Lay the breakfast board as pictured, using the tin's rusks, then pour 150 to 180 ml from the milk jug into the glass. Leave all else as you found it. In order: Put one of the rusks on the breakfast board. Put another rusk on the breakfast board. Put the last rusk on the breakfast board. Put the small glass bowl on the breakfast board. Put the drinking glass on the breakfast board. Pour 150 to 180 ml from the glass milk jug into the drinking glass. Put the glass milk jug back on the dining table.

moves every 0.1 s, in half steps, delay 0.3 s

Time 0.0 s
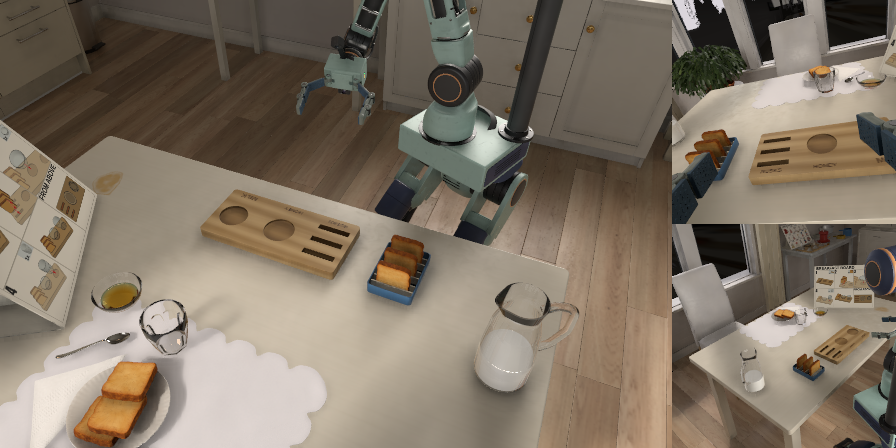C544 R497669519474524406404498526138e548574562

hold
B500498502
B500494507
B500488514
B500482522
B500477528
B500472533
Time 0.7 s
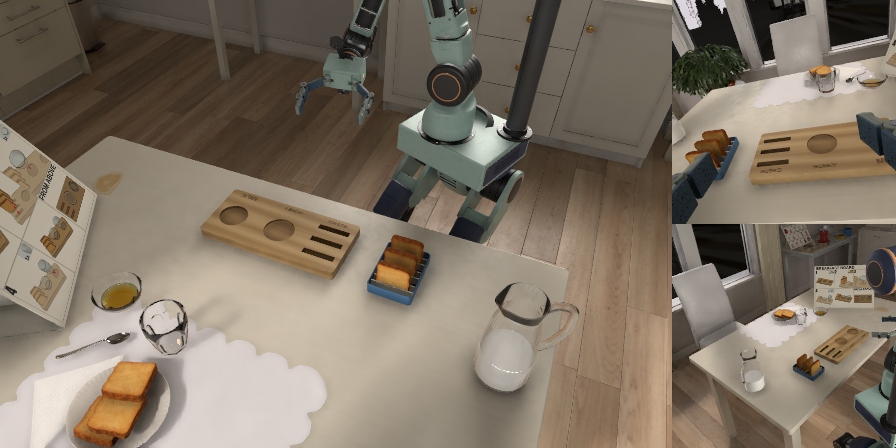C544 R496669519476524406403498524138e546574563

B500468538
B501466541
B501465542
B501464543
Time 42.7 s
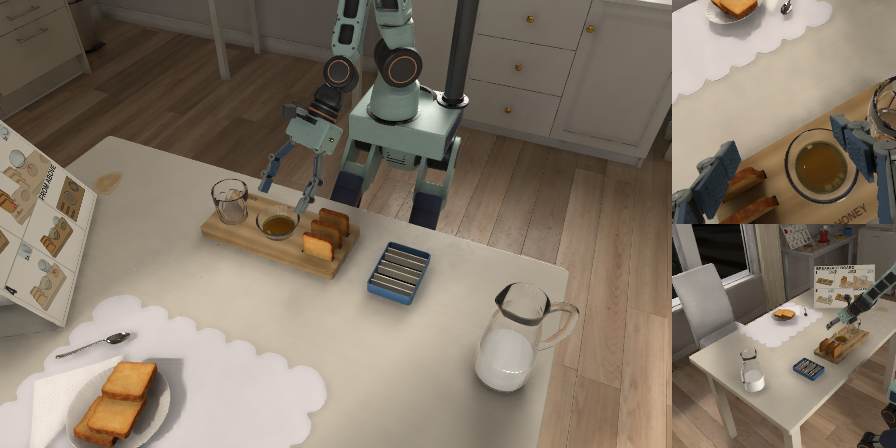C544 R478685464455573449425499566098e523571559

R592500447489490504500
R595502445487486506500e460522445
R597504444485484507500e458530434
R595506445483482506500e465534427
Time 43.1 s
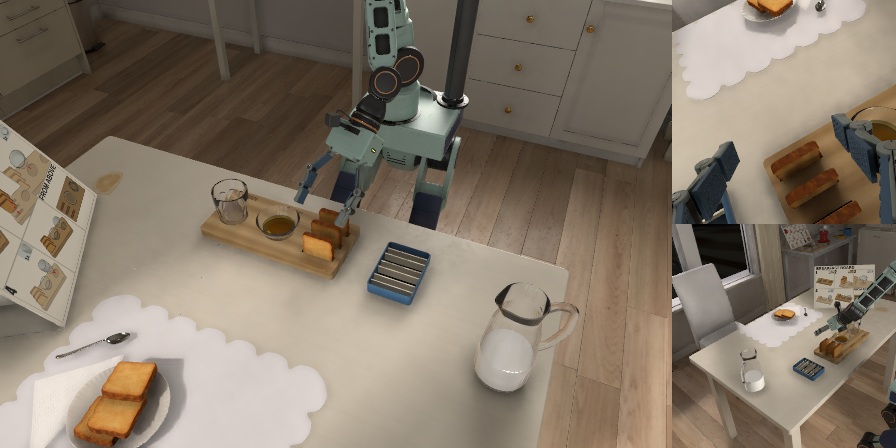C544 R498684453454568443423501564101e518573552

R593506446481480507500e477538423
R595506445482478509503e484542416
R595508448482476509500
R595508448479476508500
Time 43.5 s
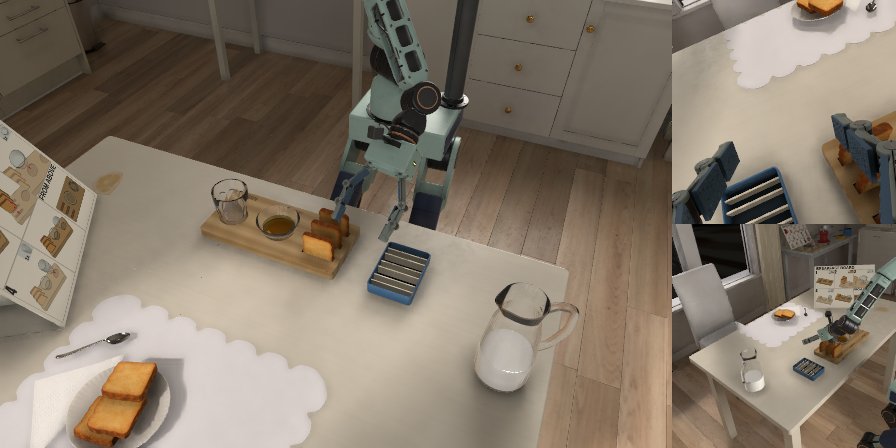C544 R519685442458559430416504554101e511581536

R595508448479476508500
R596510447482476509500
R596510447482476509503
R596508447479476508500
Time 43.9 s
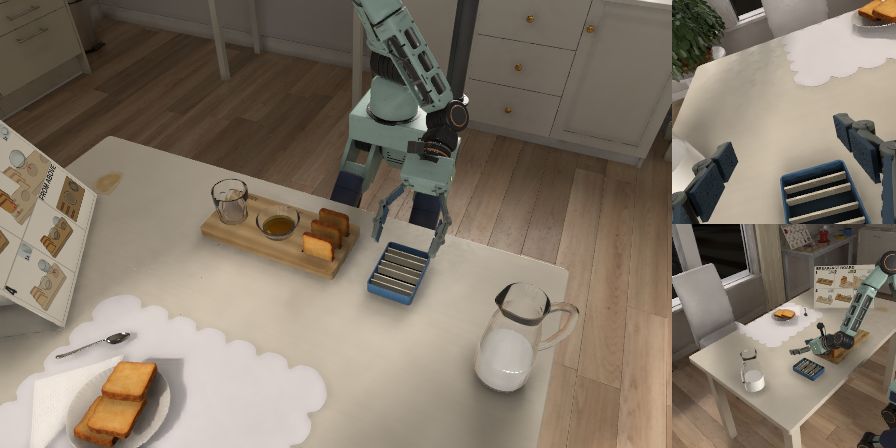C544 R539686430468545417408505538104e512591518

R595506448479476508500
R593506449482478509500
R589508451482478509500
R570506460485482507500
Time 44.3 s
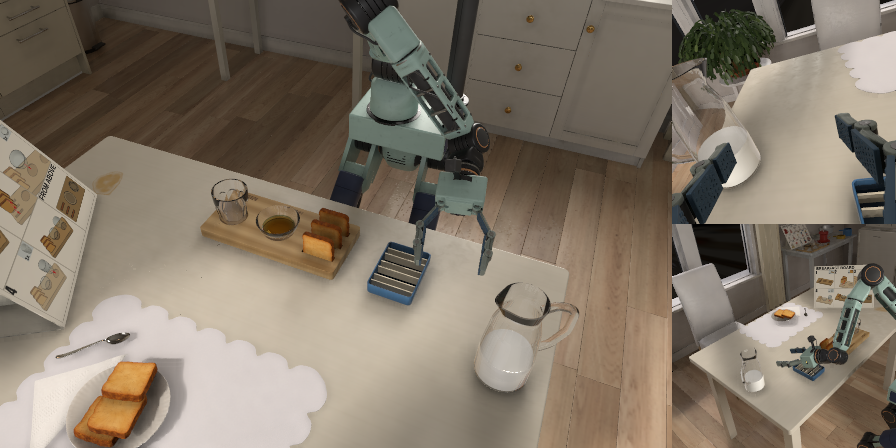C544 R560688419481531407402504521107e519603503

R549504473490486503500
R522500487495492503500
R507500496
hold
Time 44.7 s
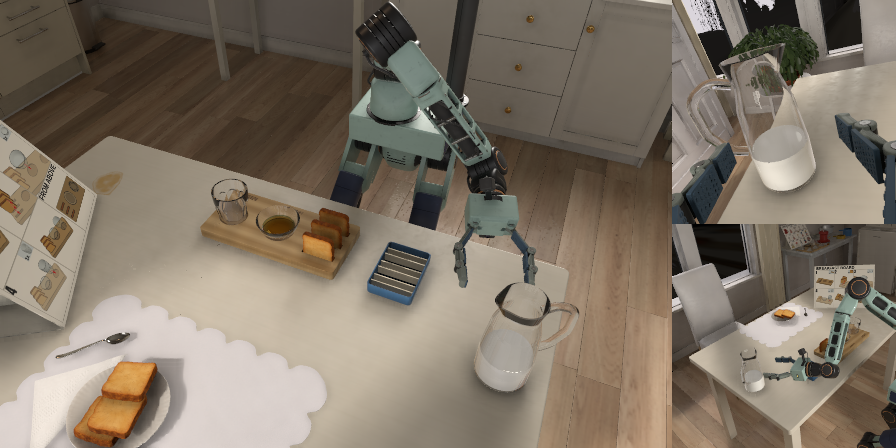C544 R578690410493519402400500508107e526612495

hold
R496500481
R496500463
R496504447
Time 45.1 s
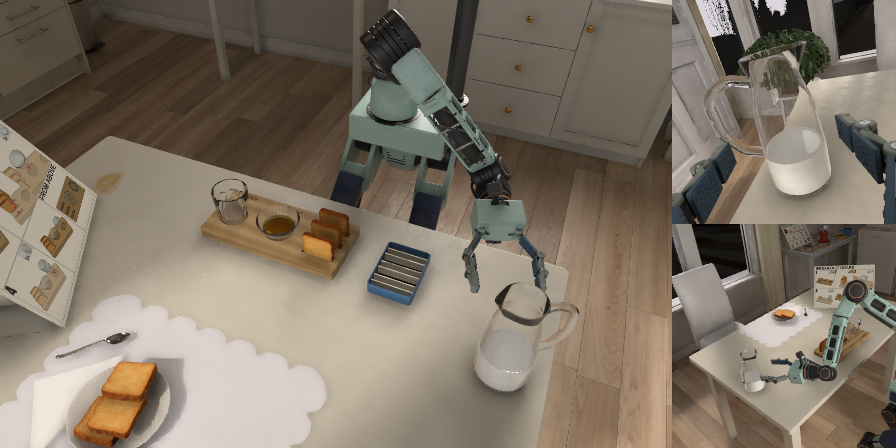C544 R580690409495517402400499505107e526612494

R496504439
R494506440
R495506449
R498508454
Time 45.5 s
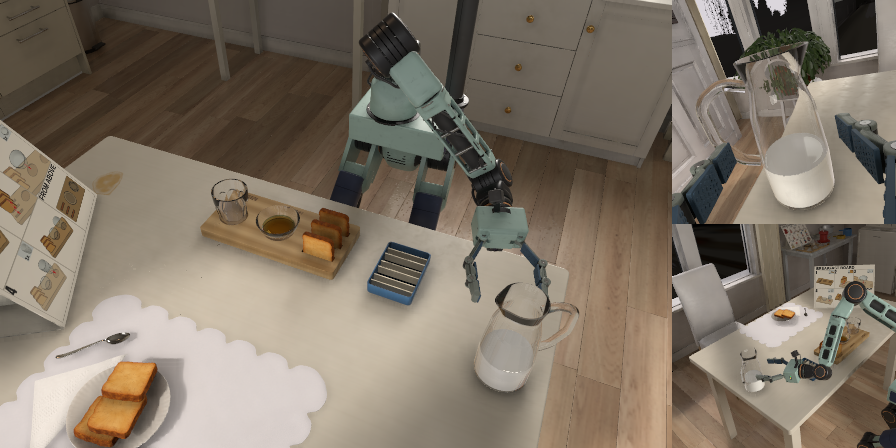C544 R579690402495517402400499505107e526614493

R497508457
R498506462500500500500
R498506466
R499504479
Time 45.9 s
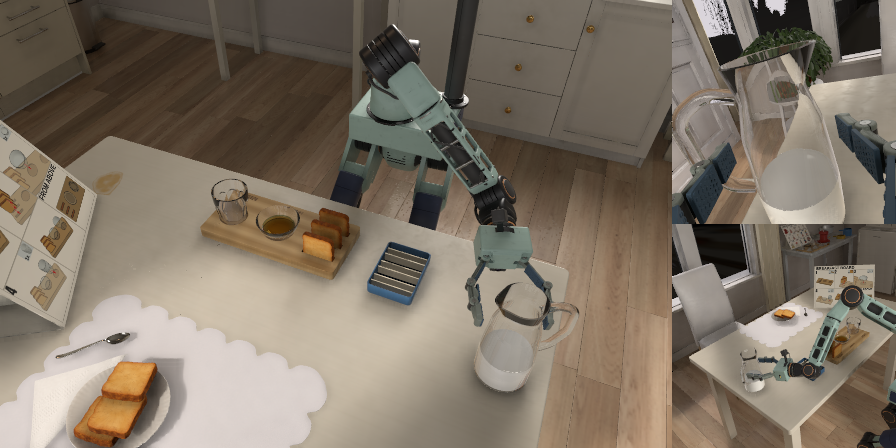C544 R578692389494517402400499506107e526620490

hold
hold
R500500500500500500463
R500500500
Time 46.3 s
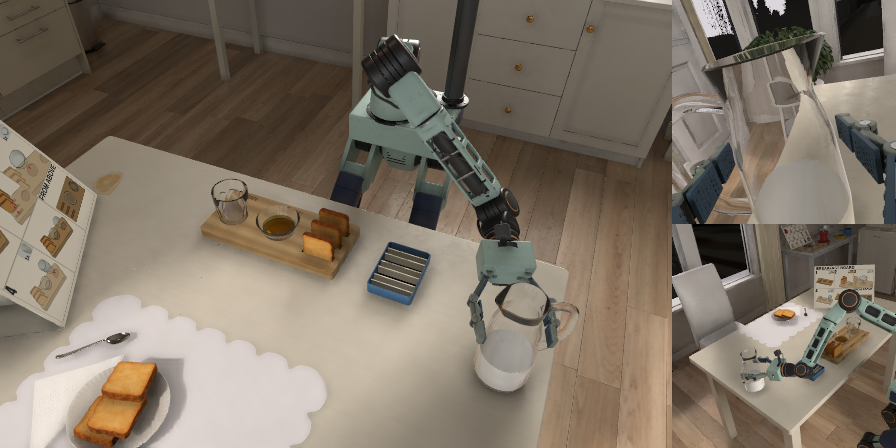C544 R578693383494517402400499506107e527622489

hold
hold
hold
hold
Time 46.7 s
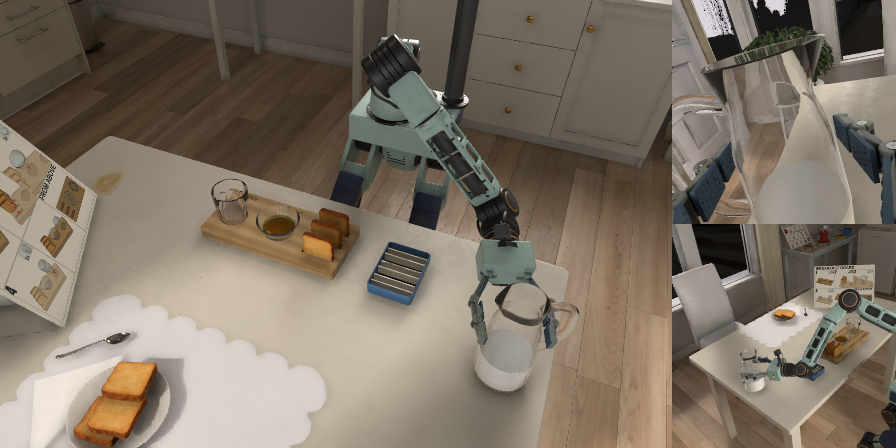C544 R578693383494517402400499506092e527622489

hold
hold
R503480501
R503456501
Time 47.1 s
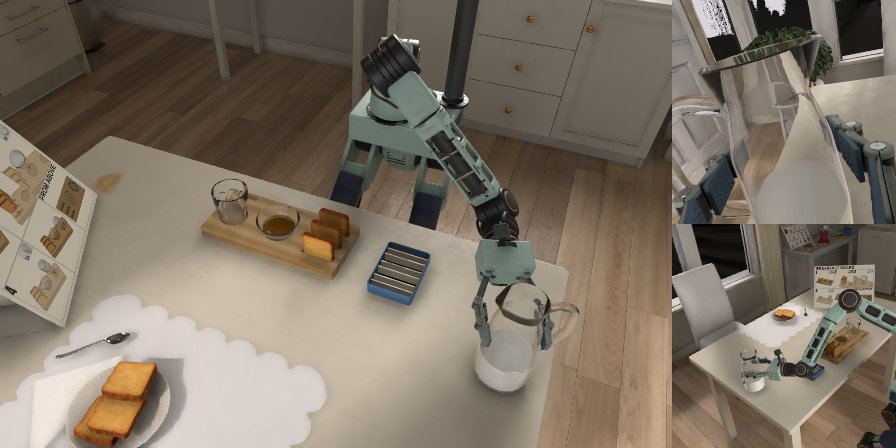C544 R578693383494517402400499506088e527622489

R500426500
R496412500
R491410505498504497500
R479416512497506495500
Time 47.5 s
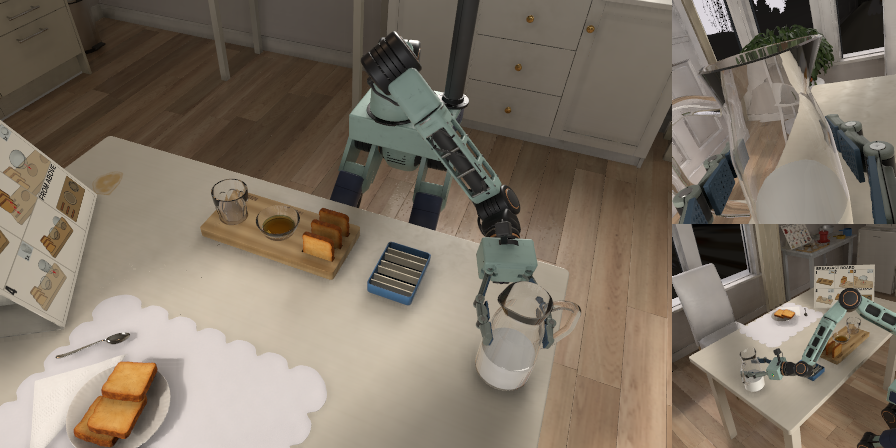C544 R578688383495518402400499505088e526617491

R455432522494512494500
R430450535493520492500
R415472544493524492500
R404486551492526491500
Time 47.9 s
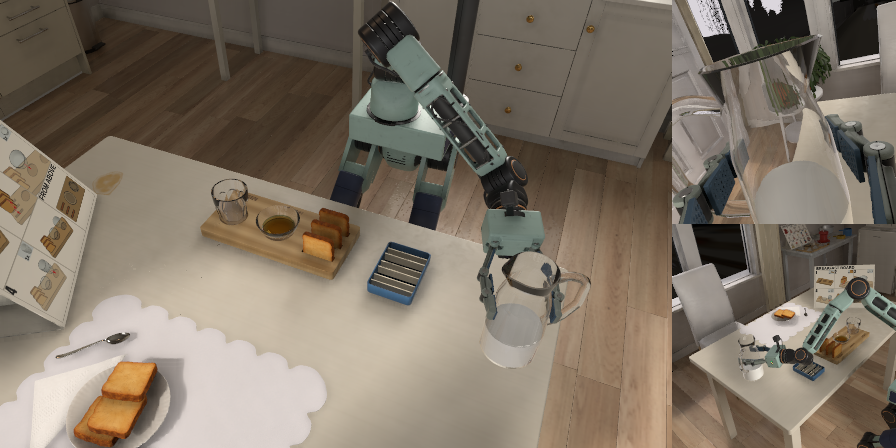C544 R575671385492518402400501508088e524606499

R402496550493528488500
R400496551493530488500
R403494552494528490500
R401496553494528490500
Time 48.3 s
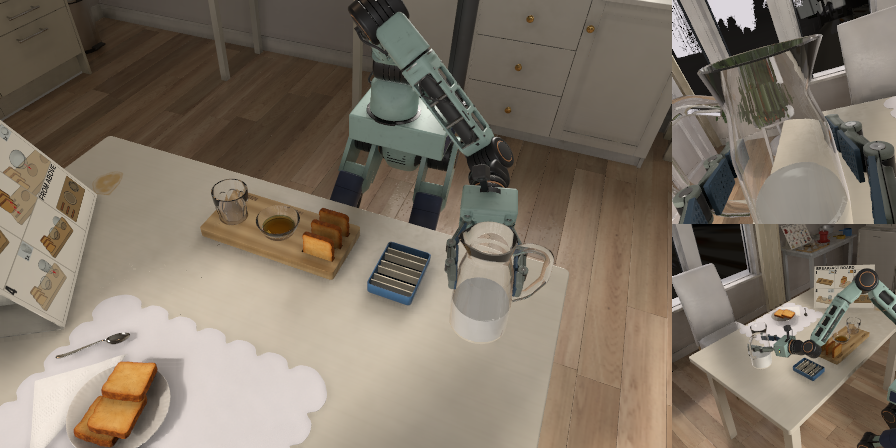C544 R556667394476515404404508525088e518601505

R400496551491530489500
R399496554491530489500
R401496553493528488500
R401494553493528488500
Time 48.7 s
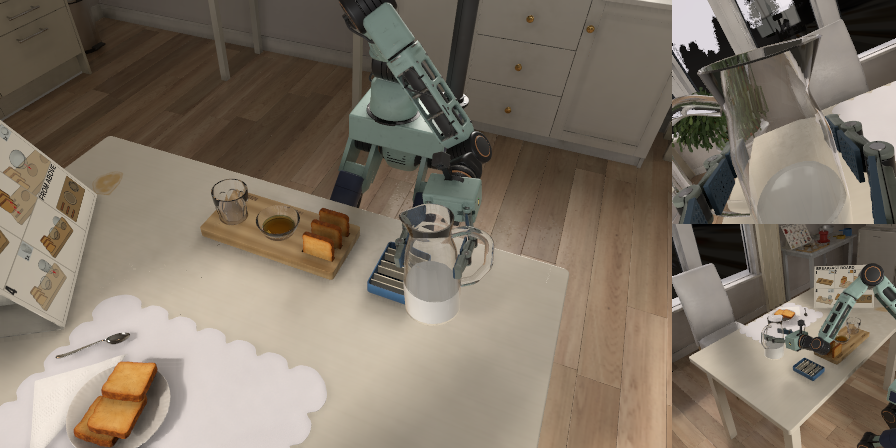C544 R538666404461514409410516541088e515598509

R403496552494528490500
R401496553494528490500
R400496555493530488500
R402496554491530489500
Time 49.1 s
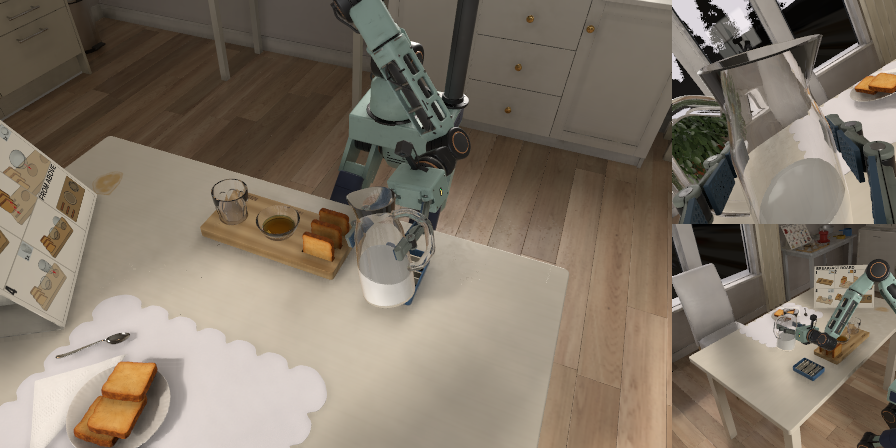C544 R514666416442514420424526560088e508594516

R405496552492528491500
R405496552494528490500
R402496554493528488500
R405496552491526489500
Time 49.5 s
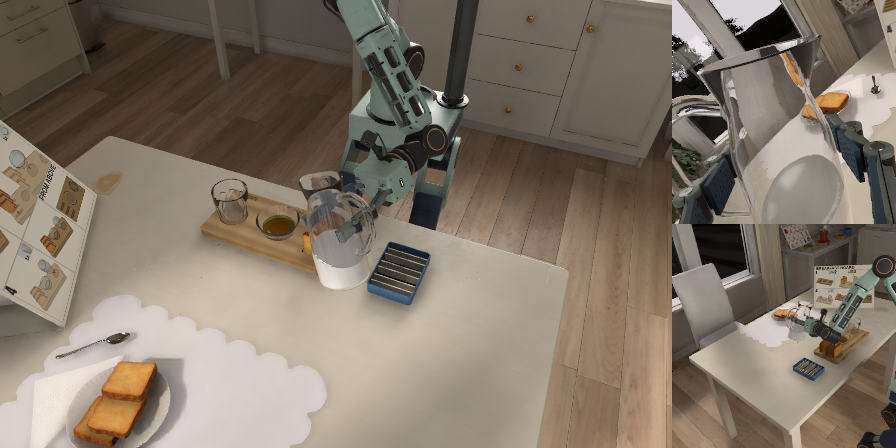C544 R493666427427515433440534573088e504592522

R405498555490526487500
R413500553487524487500
R431508551482518485500e461506533
R451522546476512484500e405544541
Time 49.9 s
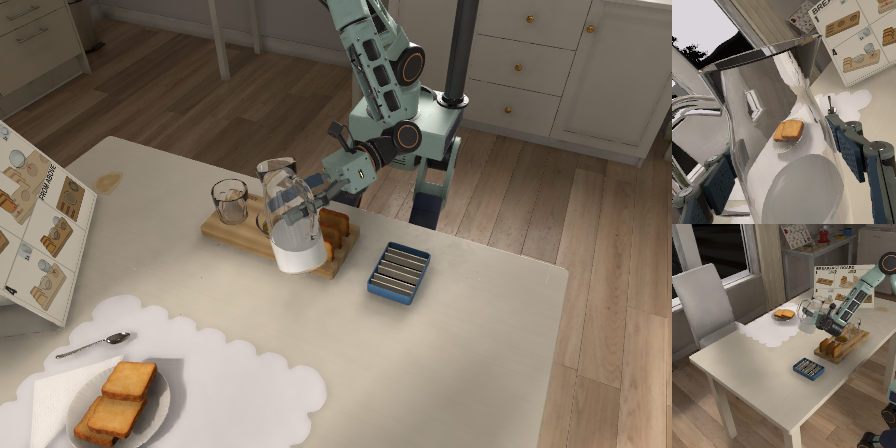C544 R474666437418518446457541580088e500590527

R468532543471504483500e359592553
R475530536469502484500e354620560
R481528535466500483500e372632563
R485528530465500484500e396636560
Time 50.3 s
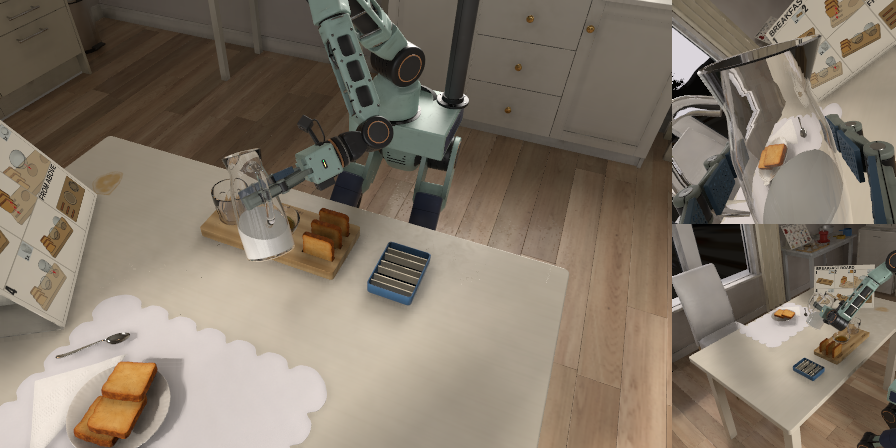C544 R459670447413522455473554579088e489593535

R489532528465500484500e416638558
R489534525467500485500e437636554
R492534521467500485500e451636555
R493530516467500485500e466628556
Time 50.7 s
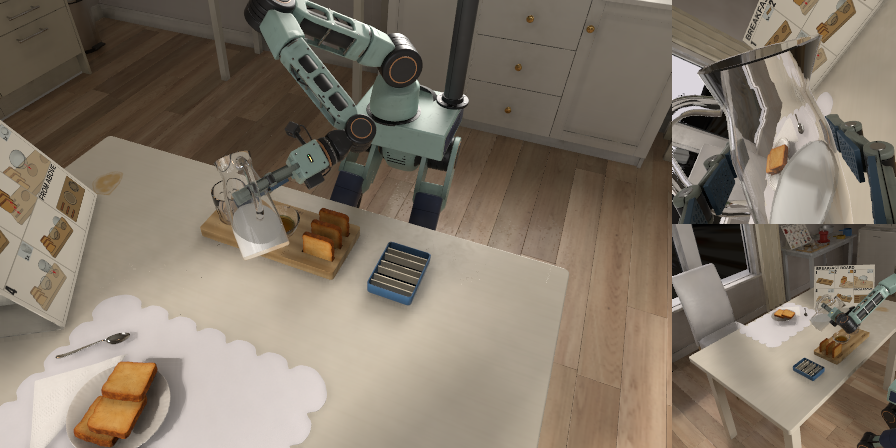C544 R453677455416522450483576562088e457627551

R496518509471500487500e482606544
R500508504477500488500e491580531
R503500501486500492500e496546516
R503498501492500495500
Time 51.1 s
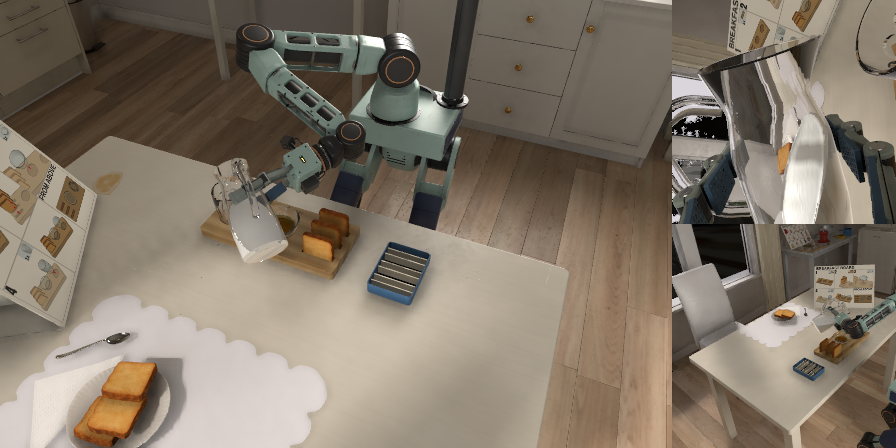C544 R451684459418520446491589546088e451648560

hold
hold
hold
hold
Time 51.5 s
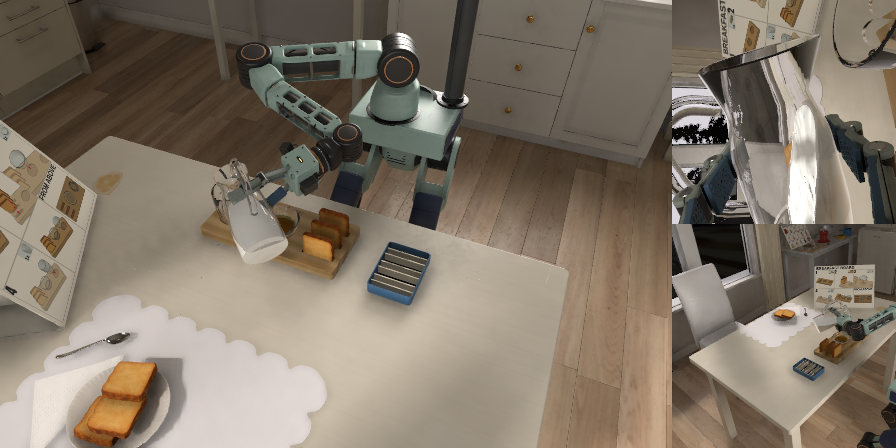C544 R451686460419519444497593536088e449659564

hold
R503494501
hold
hold
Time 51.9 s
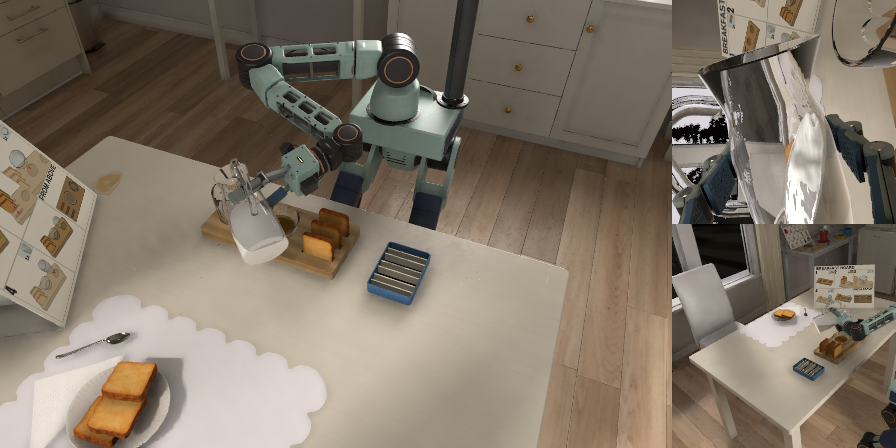C544 R451686460419519444497593536088e449659564

hold
hold
hold
hold
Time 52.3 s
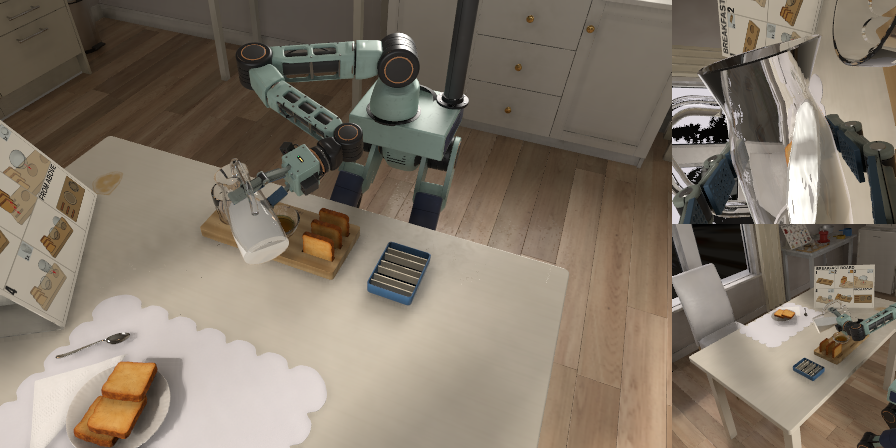C544 R451686460419519444497593536088e449659564

hold
hold
hold
hold
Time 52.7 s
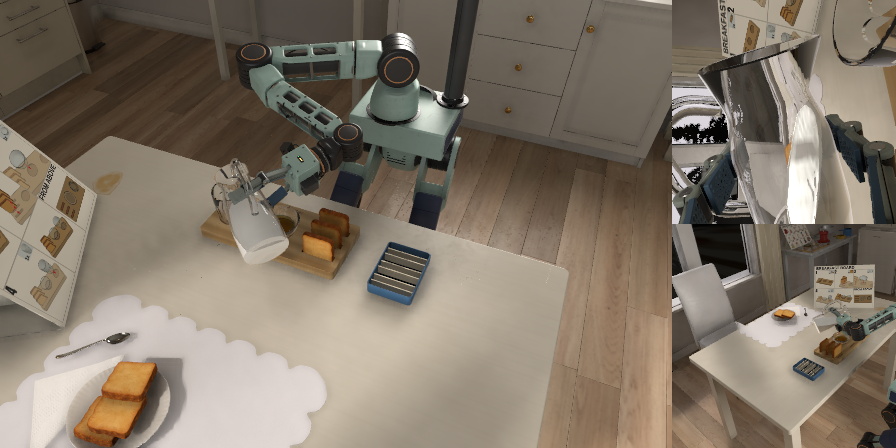C544 R451686460419519444497593536088e449659564

hold
hold
hold
hold
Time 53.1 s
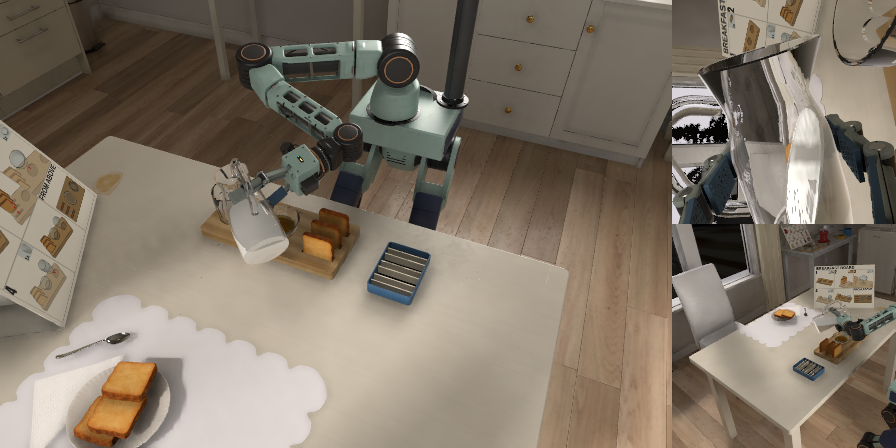C544 R451686460419519444497593536088e449659564

hold
hold
hold
hold
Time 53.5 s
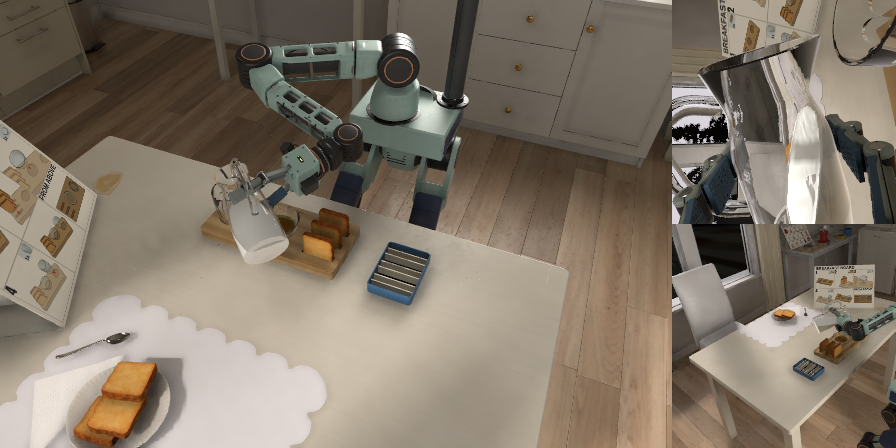C544 R451686460419519444497593536088e449659564

R499496503493498500500
R499496503490498499500e499520517
R499496505489498497500
R498496504490500495500e500524516
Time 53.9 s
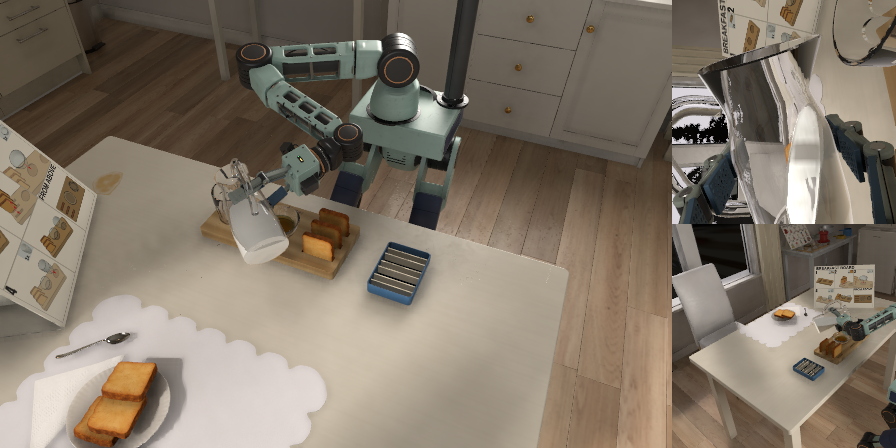C544 R451686460419519444497593536088e449660564

R498494504490500495500e501534518
R499494503490500495500e502534515
R500490504491500496500e502532515
R500490504493500497500e502530515
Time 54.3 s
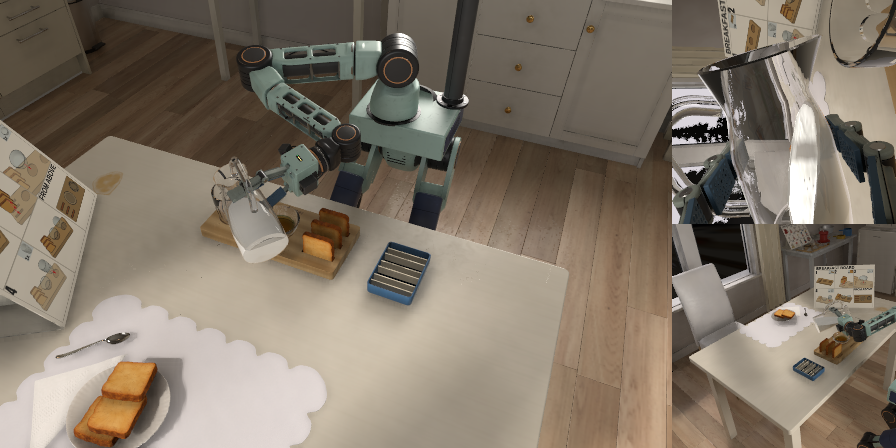C544 R451686460420517442498595530088e449665568

R499492503493500497500e503528512
R501492502e503532510
R501494502493500497500e506530506
R501492502e505530509
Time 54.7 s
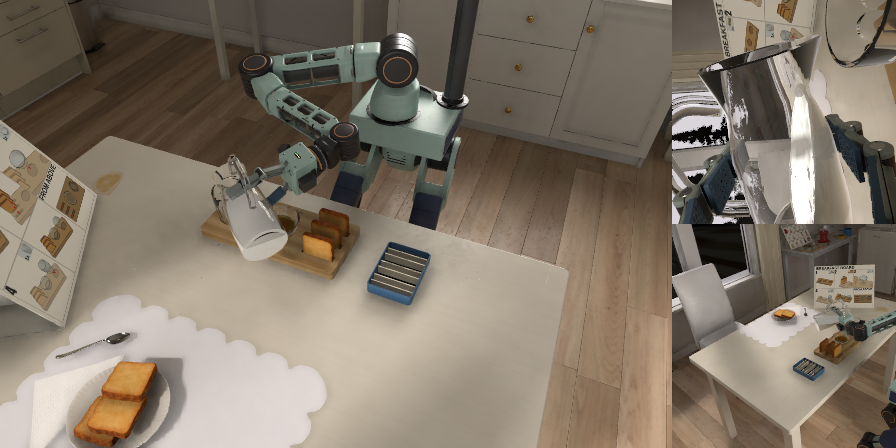C544 R450685461421516442500596526088e450671570

R501492502493500497500e505530509
R501494502493500497500e505530509
R501494502e507532508
R501492502495500499500e508530505
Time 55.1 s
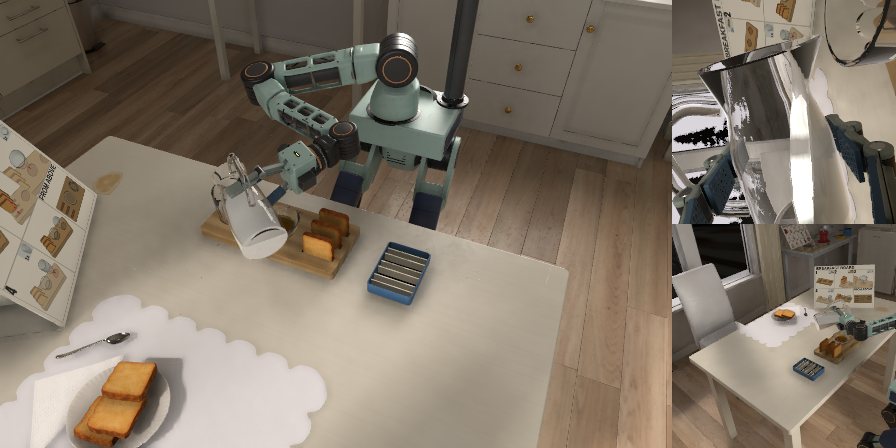C544 R450684461421516441502597524088e451677572

R501492502493500497500e504520507
R501494502493500497500e501510506
R501492502493500497500e502504503
Re500504504
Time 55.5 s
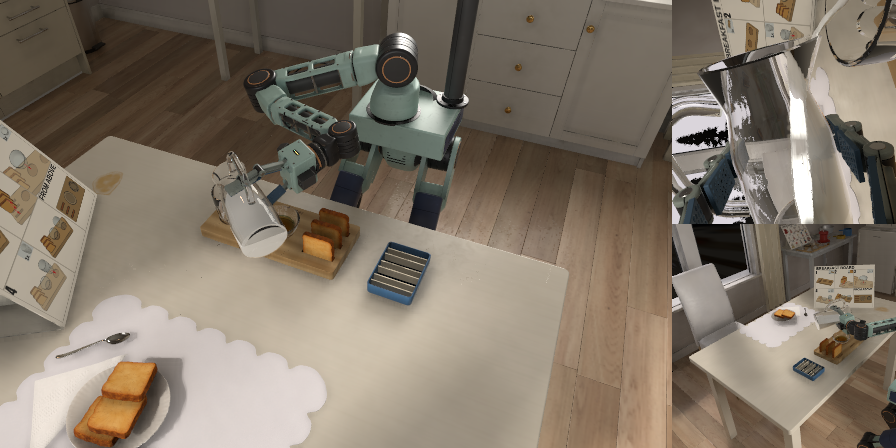C544 R450684461421515441503598521088e452683573

R499492503493500497500
hold
R499492503493500497500
R501492502
